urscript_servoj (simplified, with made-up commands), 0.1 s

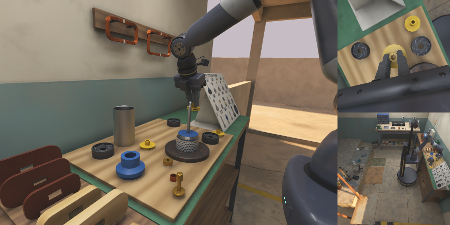R joints 6 34 85 -27 65 -73, 501 -135 151, -7 -40 -91, -98 18 0, 17. Torso joints 492. Base. Camera 237 497 281, 50 -83 -25, -85 -52 4
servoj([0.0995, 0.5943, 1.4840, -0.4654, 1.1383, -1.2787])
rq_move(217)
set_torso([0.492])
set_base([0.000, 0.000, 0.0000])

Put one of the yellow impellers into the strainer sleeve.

servoj([0.0387, 0.5141, 1.4766, -0.4404, 1.2472, -1.2568])
rq_move(234)
set_base([0.000, 0.000, 0.0002])
